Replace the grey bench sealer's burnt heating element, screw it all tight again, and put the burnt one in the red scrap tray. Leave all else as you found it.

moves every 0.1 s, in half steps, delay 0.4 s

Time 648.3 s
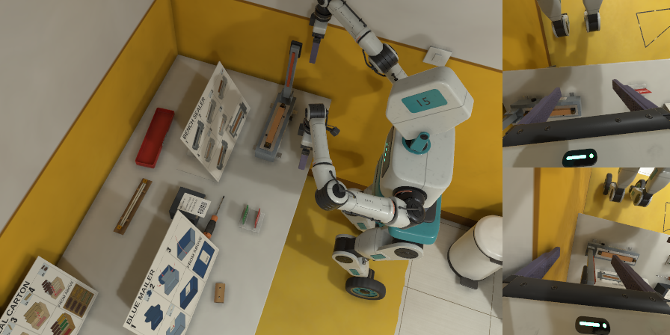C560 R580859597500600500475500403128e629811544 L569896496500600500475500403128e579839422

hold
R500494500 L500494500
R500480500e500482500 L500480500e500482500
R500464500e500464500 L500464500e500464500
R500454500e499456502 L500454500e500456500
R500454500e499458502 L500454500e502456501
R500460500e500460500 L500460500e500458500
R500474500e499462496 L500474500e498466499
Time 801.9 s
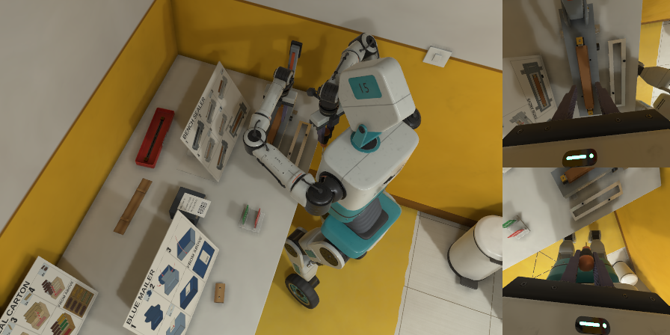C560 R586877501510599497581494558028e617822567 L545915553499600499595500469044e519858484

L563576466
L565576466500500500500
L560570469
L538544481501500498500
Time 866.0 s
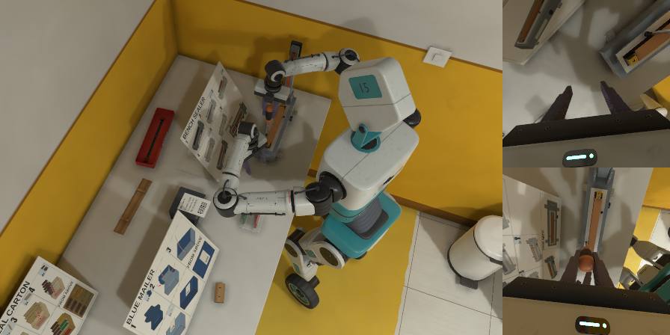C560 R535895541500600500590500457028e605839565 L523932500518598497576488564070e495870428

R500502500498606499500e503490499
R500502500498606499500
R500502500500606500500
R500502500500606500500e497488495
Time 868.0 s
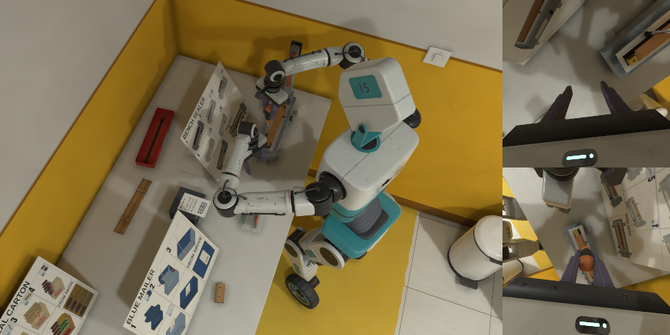C560 R534895541500600500432500573028e606829563 L523932500518598497576488564070e495870428

R501500498500396500500e499510504
R500500500500394500500
R500500500500394500500
R500500500501394498500e497512501
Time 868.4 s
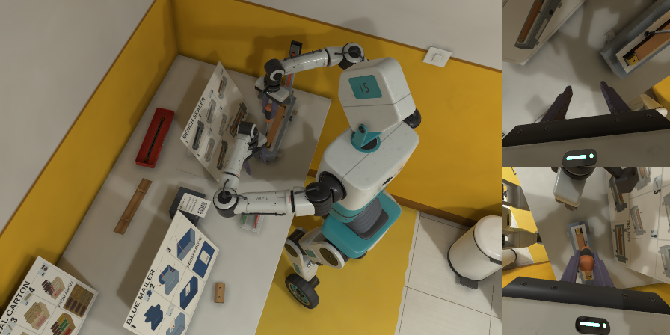C560 R534894541500600500416500555028e606830562 L523932500518598497576488564070e495870428

R500500500501394498500
R501500498500394500500
R502500501500394500500e501506503
R502498501500394500500
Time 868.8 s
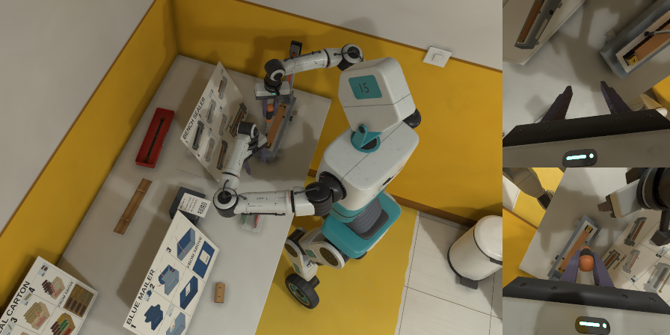C560 R534894541500600500403500478028e606833564 L523932500518598497576488564070e495870428

R500498500500394500500
R500500500500394500500e497508501
R500500500500394500500
R500500500500394500500
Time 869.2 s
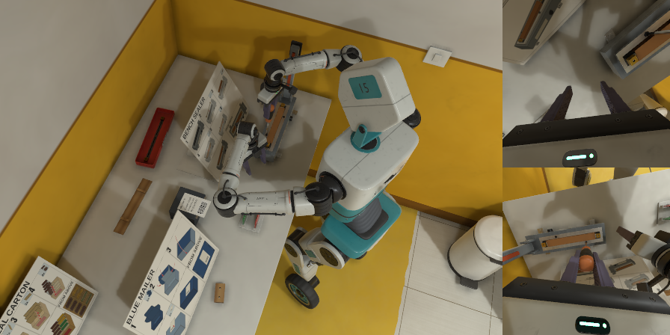C560 R535894541500600500440500420028e605835564 L523932500518598497576488564070e495870428

R499500502500394500500e499508502
R500500500500394500500
R500500500500394500500
R500500500502394501500e498504499
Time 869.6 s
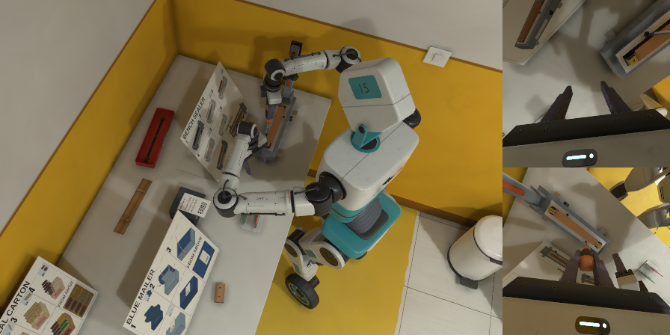C560 R535894540500600500527500404028e605837564 L523932500518598497576488564070e495870428

R500500500502394501500
R500498500500394500500
R500500500500394500500e496502499
R499500502500394500500
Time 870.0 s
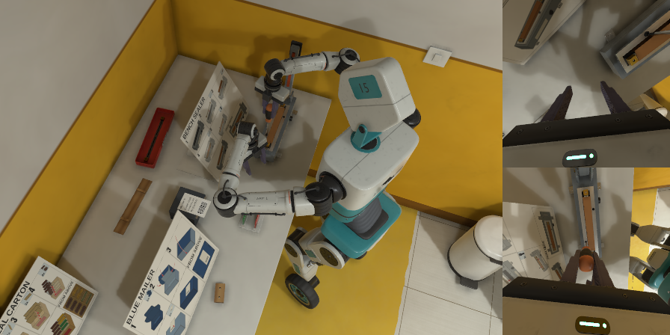C560 R535894541500600500583500444028e604839565 L523932500518598497576488564070e495870428

R500500500500394500500
R500500500500402500500
R498506499500438500500e498500499
R498510499500486500500
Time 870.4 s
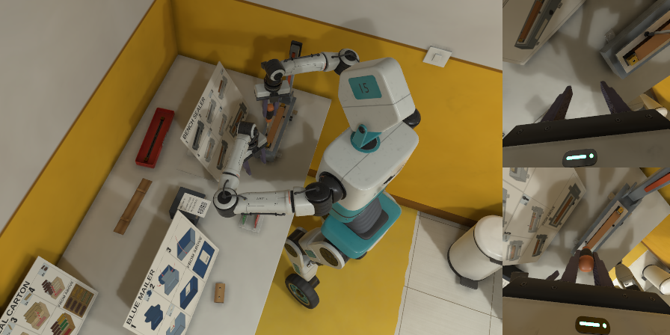C560 R535894541500600501595500531028e604840565 L523932500518598497576488564070e495870428

R500508500500542500500
R502504501500584500500
R502502501500602500500
R502502501500606500500e502494501
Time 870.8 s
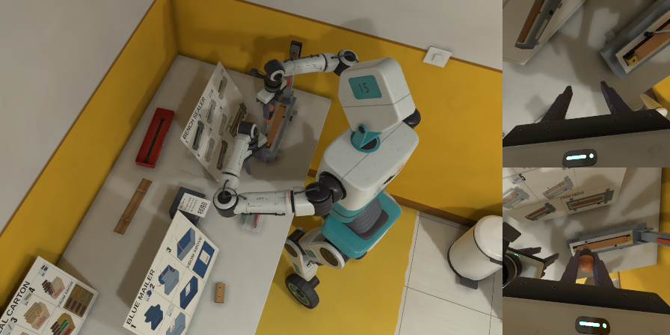C560 R534895541500600500563500577028e604841565 L523932500518598497576488564070e495870428

R500502500500606500500
R500502500500606500500
R500502500500606500500e501490498
R500502500500606500500
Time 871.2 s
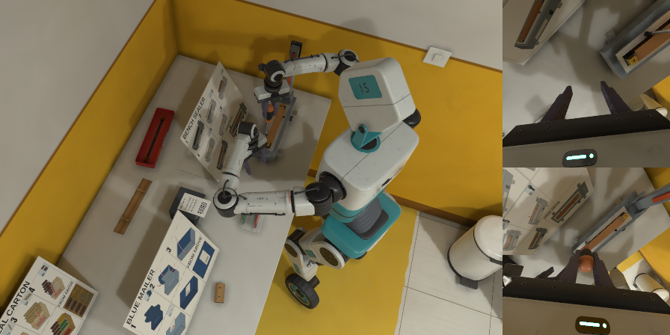C560 R534895541500600500597500526028e604842565 L523932500518598497576488564070e495870428

R500502500500606500500
R500502500500606500500e501492498
R500502500500606500500
R500502500500608500500
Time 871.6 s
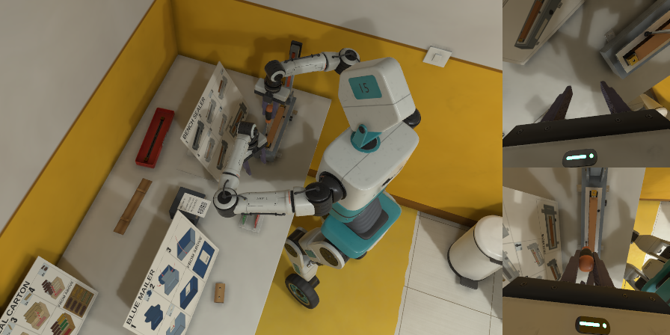C560 R535895541500600500590501457028e605840565 L523932500518598497576488564070e495870428

R500502500500608500500e501490498
R500502500500606500500
R500502500500606500500
R500502500500606500500e503492499
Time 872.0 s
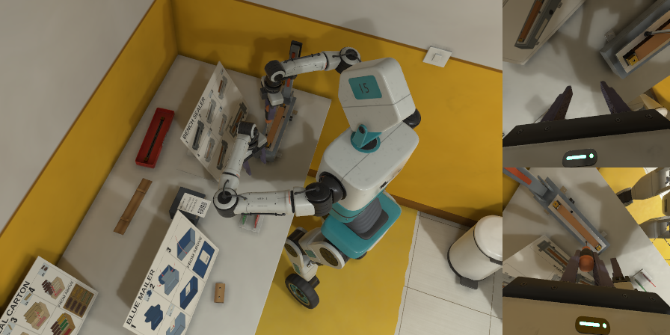C560 R535895541500600500521501402028e605838565 L523932500518598497576488564070e495870428

R500502500500606500500
R500502500500606500500e501488496
R500502500500606500500
R500502500500606500500
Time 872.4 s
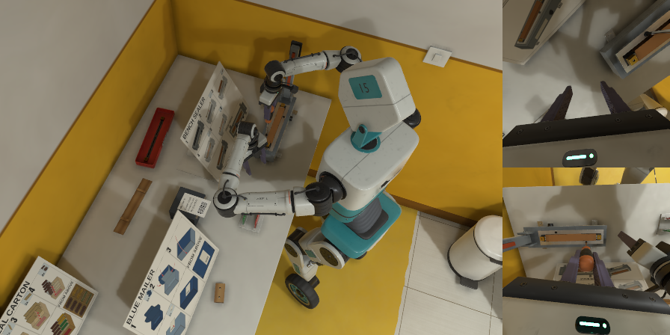C560 R535895540500600500452500412028e605837565 L523932500518598497576488564070e495870428

R500502500498606499500e499486496
R499502502498608499500
R500502500500608500500
R500502500500598500500
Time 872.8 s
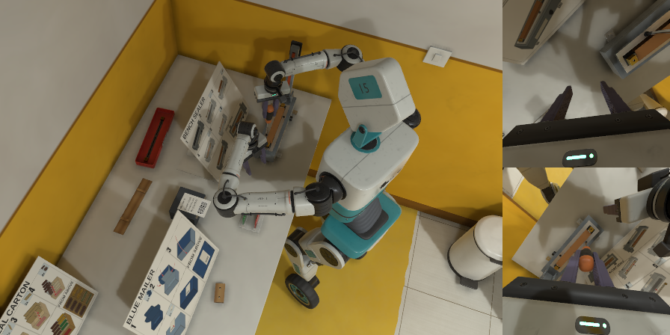C560 R534895540500600500401500483028e606834564 L523932500518598497576488564070e495870428

R500502500500560500500
R500502500500522500500
Re501494498
hold
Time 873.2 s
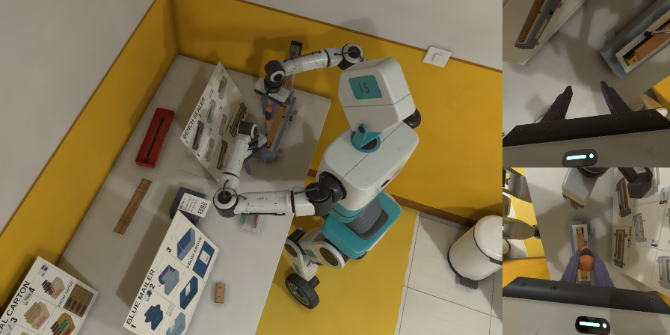C560 R534895541500600500420500559028e606832563 L523932500518598497576488564070e495870428

hold
R500496500
R500490500501492498500
R500488500501454498500
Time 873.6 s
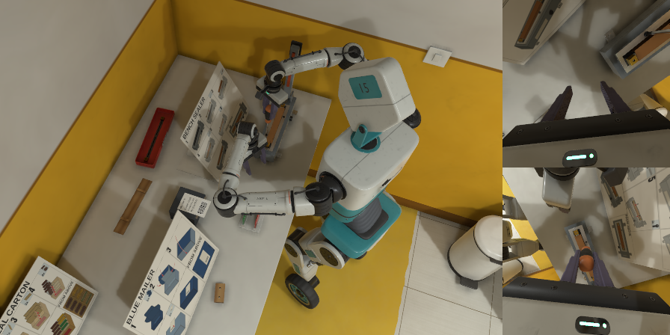C560 R534895541500600500432500573028e606831563 L523932500518598497576488564070e495870428

R501492498500414500500
R500500500500398500500e499510504
R500500500500396500500
R500500500500394500500
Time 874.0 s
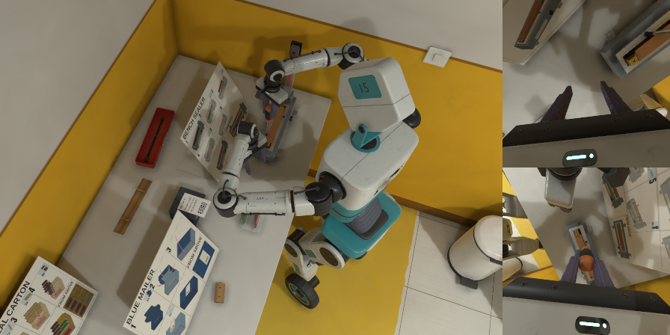C560 R534894541500600500427500568028e606830563 L523932500518598497576488564070e495870428

R500500500500394500500e497510501
R500500500501394498500
R500498500501394498500
R500500500500394500500e497506501
